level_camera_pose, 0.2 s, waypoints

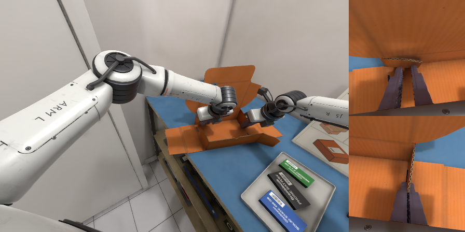R 353 464 448, -6 89 45, 99 0 14, 2. L 156 443 452, 0 87 49, 97 -11 20, 18. Base. Camera 1333, 0 66 75, 100 0 0
R588616362494589545599500514002 L539611363500587549597489520018 B500500500

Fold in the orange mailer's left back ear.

R588620361494590543599500515000 L539610364500587549597489520018
